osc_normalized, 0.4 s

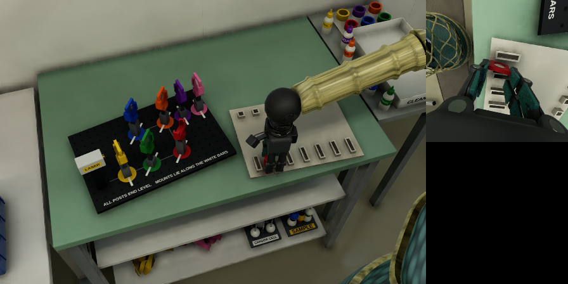R 578 -100 849, 1 0 -100, 91 -41 1, 40. Camera 82 354 1849, 51 -27 -81, -49 -87 -1

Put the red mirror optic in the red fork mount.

[0.004, 0.006, 0.111, 0.000, -0.002, -0.007, 0.35]
